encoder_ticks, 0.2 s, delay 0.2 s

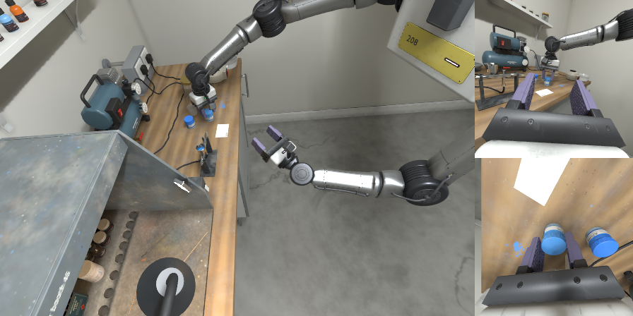R joints 72 37 -94 48 -91 69 82, 647 -409 51, 0 0 -100, 95 32 0, 38. L joints 17 -1 -33 77 129 -38 66, 516 -106 125, 37 -86 34, -92 -39 0, 62. Torso joints 638. Base. Camera 707 407 731, -11 -61 -79, -94 33 -12
2873,2472,974,2591,1018,2836,2985,38,2240,2040,1674,2928,3517,1611,2800,62,638,0,0,2048

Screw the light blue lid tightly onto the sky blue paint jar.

2871,2471,974,2589,1018,2834,2985,0,2240,2040,1674,2928,3517,1611,2800,62,638,0,0,2048
